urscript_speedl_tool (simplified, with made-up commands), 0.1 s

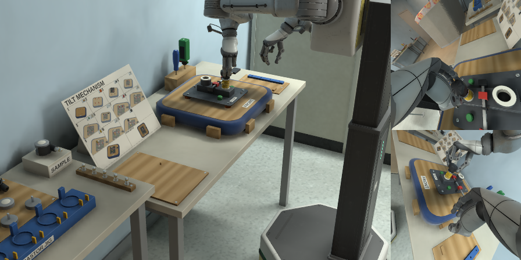R 348 936 2391, -1 100 -1, -98 -1 -19, 26, tips 15 29 134, 26 72 136, 7 72 135, -11 43 71. L 130 925 2243, 0 100 0, -3 0 100, 39, tips 14 -22 134, 26 -78 136, 7 -77 135, -11 -47 60. Base. Camera 1116, 0 48 88, 100 0 0

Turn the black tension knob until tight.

right: speedl(in_tool([0.000, 0.000, 0.000, 0.00, 0.00, 0.00]), a=5)
right: rq_move(190)
right: set_thumb([0.000, 0.000, 0.000])
right: set_index([0.000, 0.000, 0.000])
right: set_middle([0.000, 0.000, 0.000])
right: set_ring([0.000, 0.000, 0.000])
left: speedl(in_tool([0.000, 0.000, 0.000, 0.00, 0.00, 0.00]), a=5)
left: rq_move(158)
left: set_thumb([0.000, 0.036, 0.005])
left: set_index([0.000, -0.021, 0.005])
left: set_middle([0.001, -0.021, 0.005])
left: set_ring([0.000, 0.000, 0.000])
set_base([0.000, 0.000, 0.00])
